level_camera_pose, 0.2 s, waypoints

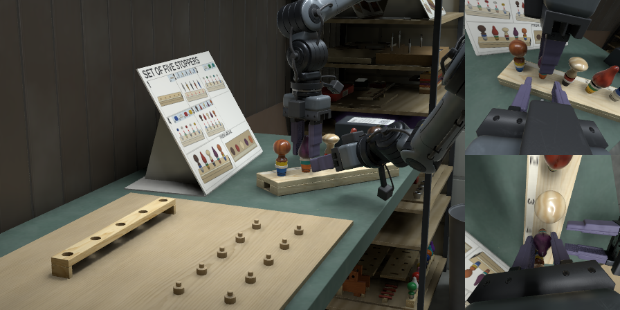R 160 358 1534, 1 100 -1, 73 -1 -68, 33. L 196 376 1487, -58 36 73, 78 0 62, 43. Base. Camera 439, 0 23 97, 100 1 0
R540590634501600499573499432033 L549594622442536573578500562043 B500500500

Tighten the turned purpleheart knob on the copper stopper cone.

R540590634501600499505499400043 L549594622443536574579500561043 B500501500
